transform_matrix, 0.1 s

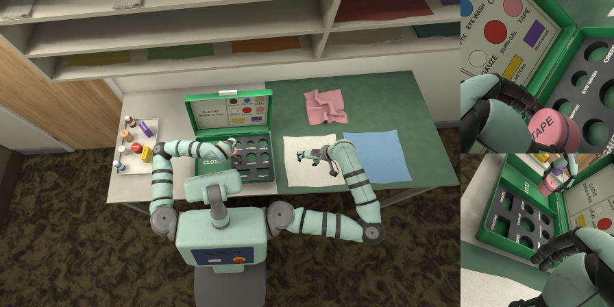R 368 -380 181, 0 0 -100, 46 89 0, 48, tips 13 9 104, 18 69 106, 3 70 105. L 468 -52 138, -1 1 -100, -95 30 1, 39, tips 13 -10 104, 17 -62 106, 4 -62 105. Base. Camera -11 -97 1209, 40 5 -92, -4 -100 -7
right matrix: -0.890 0.457 -0.002 0.368 0.457 0.890 -0.001 -0.380 0.001 -0.002 -1.000 0.181; gripper: 0.048; thumb: 0.013 0.009 0.104; index: 0.018 0.069 0.106; middle: 0.003 0.070 0.105
left matrix: -0.303 -0.953 -0.008 0.468 -0.953 0.303 0.013 -0.052 -0.010 0.012 -1.000 0.138; gripper: 0.039; thumb: 0.013 -0.010 0.104; index: 0.017 -0.062 0.106; middle: 0.004 -0.062 0.105
base: 0.000 0.000 0.000

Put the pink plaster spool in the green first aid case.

right matrix: -0.890 0.456 -0.001 0.367 0.456 0.890 0.000 -0.380 0.001 -0.001 -1.000 0.181
left matrix: -0.336 -0.942 0.004 0.469 -0.942 0.336 0.002 -0.105 -0.003 -0.003 -1.000 0.136; gripper: 0.024; thumb: 0.013 -0.025 0.103; index: 0.017 -0.054 0.104; middle: 0.004 -0.055 0.104
